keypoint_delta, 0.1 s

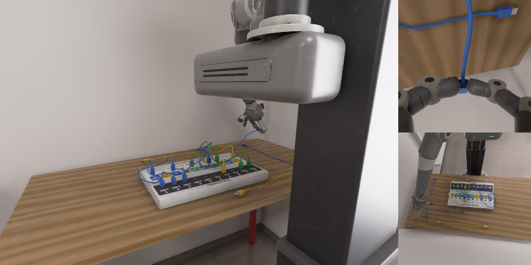R 341 286 1241, 37 85 36, -36 -23 90, 7, tips 0 -18 158, 30 113 167, 0 13 160, -30 111 167. Base. Camera 404, 0 23 97, 100 1 0

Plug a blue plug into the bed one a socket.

R487466463461506521470504507t500507496i500499500m500488494r500498501 B500500500
